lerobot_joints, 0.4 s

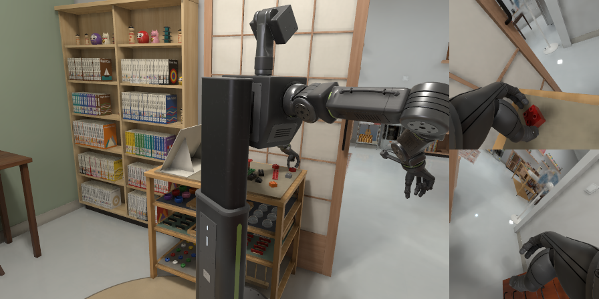R joints 30 97 -60 126 37 -42 70, 404 -400 199, 0 0 -100, 99 -17 0, 41, tips 13 12 105, 20 66 106, 5 66 105, -8 33 55, -18 33 50. L joints 44 34 -44 45 61 -37 -13, 640 353 44, 0 0 -100, -99 16 0, 41, tips 13 -13 104, 20 -66 105, 6 -66 105, -9 -34 55, -19 -34 49. Torso joints 772. Base. Camera -644 -793 578, 55 80 -25, 83 -56 3
{"right_j1.pos": 29.9, "right_j2.pos": 96.6, "right_j3.pos": -59.5, "right_j4.pos": 126.3, "right_j5.pos": 37.1, "right_j6.pos": -42.0, "right_j7.pos": 69.6, "right_grip.pos": 51, "right_thumb_x.pos": 12.6, "right_thumb_y.pos": 12.2, "right_thumb_z.pos": 104.7, "right_index_x.pos": 20.3, "right_index_y.pos": 65.7, "right_index_z.pos": 105.5, "right_middle_x.pos": 5.2, "right_middle_y.pos": 66.3, "right_middle_z.pos": 105.3, "right_ring_x.pos": -8.4, "right_ring_y.pos": 33.5, "right_ring_z.pos": 55.3, "right_little_x.pos": -18.2, "right_little_y.pos": 32.7, "right_little_z.pos": 50.1, "left_j1.pos": 43.6, "left_j2.pos": 33.5, "left_j3.pos": -44.3, "left_j4.pos": 44.8, "left_j5.pos": 60.7, "left_j6.pos": -37.4, "left_j7.pos": -12.5, "left_grip.pos": 51, "left_thumb_x.pos": 12.9, "left_thumb_y.pos": -12.7, "left_thumb_z.pos": 104.5, "left_index_x.pos": 20.3, "left_index_y.pos": -65.8, "left_index_z.pos": 105.1, "left_middle_x.pos": 5.7, "left_middle_y.pos": -66.4, "left_middle_z.pos": 104.9, "left_ring_x.pos": -8.5, "left_ring_y.pos": -33.7, "left_ring_z.pos": 55.5, "left_little_x.pos": -18.7, "left_little_y.pos": -33.8, "left_little_z.pos": 48.8, "t1.pos": 772.4, "forward.pos": 0.0, "left.pos": 0.0, "turn_left.pos": 0.0}

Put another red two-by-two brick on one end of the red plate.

{"right_j1.pos": 29.8, "right_j2.pos": 96.6, "right_j3.pos": -59.6, "right_j4.pos": 126.3, "right_j5.pos": 37.1, "right_j6.pos": -42.0, "right_j7.pos": 69.6, "right_grip.pos": 52, "right_thumb_x.pos": 12.7, "right_thumb_y.pos": 11.8, "right_thumb_z.pos": 104.6, "right_index_x.pos": 20.3, "right_index_y.pos": 65.8, "right_index_z.pos": 105.5, "right_middle_x.pos": 5.2, "right_middle_y.pos": 66.3, "right_middle_z.pos": 105.2, "right_ring_x.pos": -8.4, "right_ring_y.pos": 33.6, "right_ring_z.pos": 54.8, "right_little_x.pos": -18.0, "right_little_y.pos": 32.7, "right_little_z.pos": 50.1, "left_j1.pos": 43.8, "left_j2.pos": 31.4, "left_j3.pos": -44.0, "left_j4.pos": 40.4, "left_j5.pos": 62.2, "left_j6.pos": -35.3, "left_j7.pos": -16.1, "left_grip.pos": 51, "left_thumb_x.pos": 13.0, "left_thumb_y.pos": -12.6, "left_thumb_z.pos": 104.5, "left_index_x.pos": 20.3, "left_index_y.pos": -65.3, "left_index_z.pos": 105.1, "left_middle_x.pos": 5.6, "left_middle_y.pos": -65.6, "left_middle_z.pos": 104.9, "left_ring_x.pos": -8.5, "left_ring_y.pos": -33.6, "left_ring_z.pos": 55.5, "left_little_x.pos": -18.5, "left_little_y.pos": -34.0, "left_little_z.pos": 48.1, "t1.pos": 772.4, "forward.pos": -0.1, "left.pos": -0.1, "turn_left.pos": 0.0}
